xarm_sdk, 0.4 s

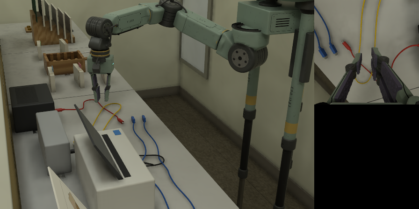R 741 -110 101, 1 0 -100, 91 -42 1, 20. Base. Camera 1047 1262 666, -32 -86 -39, -94 35 1
arm.set_servo_cartesian([741.4, -110.0, 101.4, 179.7, 0.0, 65.3])
arm.set_gripper_position(142)
base.move(0.0, 0.0, 0.0)

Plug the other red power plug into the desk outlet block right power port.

arm.set_servo_cartesian([696.3, -94.9, 74.8, 179.9, 0.0, 90.0])
base.move(0.1, 0.0, 0.0)
